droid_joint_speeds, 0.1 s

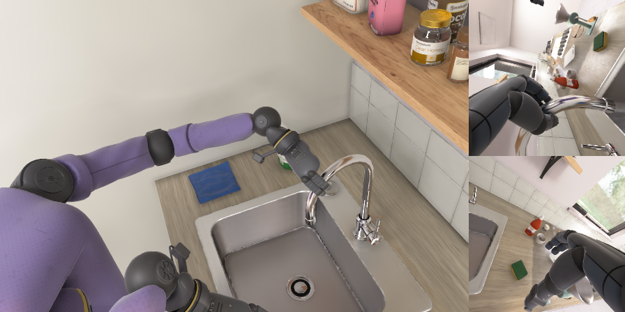R joints 107 3 -94 93 -111 86 -88, 463 67 386, 0 0 -100, 100 0 0, 83, tips 17 -11 104, 26 92 107, 7 92 107. L joints 42 58 -22 76 99 -56 -80, 579 461 318, 60 4 -80, -40 88 -26, 9, tips 17 -24 106, 26 -48 107, 7 -48 107. Torso joints 539. Camera 602 -216 1048, -23 71 -67, 97 19 -14

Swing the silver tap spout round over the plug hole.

[0.00, 0.00, 0.00, 0.00, 0.00, 0.00, 0.00, 0.00, 0.000, 0.000, 0.000, 0.000, 0.000, 0.000, 0.000, 0.000, 0.000, 0.18, -0.03, 0.07, -0.49, 0.34, -0.67, -0.74, 1.00, 0.000, 0.000, 0.000, 0.000, 0.000, 0.000, 0.000, 0.000, 0.000, 0.000]
